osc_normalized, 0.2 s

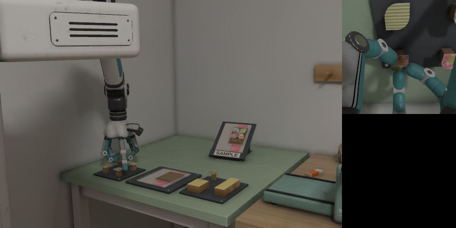R 474 524 28, 0 0 -100, -77 64 0, 19, tips 0 -17 133, 107 -35 134, 10 15 133, -10 15 133, -106 -35 135. Base. Camera -152 -584 404, 60 78 -17, 79 -61 -2

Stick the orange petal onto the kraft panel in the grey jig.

[0.000, 0.000, 0.000, 0.000, 0.000, 0.000, 0.94, 0.000, 0.000, 0.000, -0.014, -0.002, 0.005, 0.000, 0.000, 0.000, 0.002, -0.006, 0.002, 0.007, 0.005, 0.004, 0.000, 0.000, 0.000]
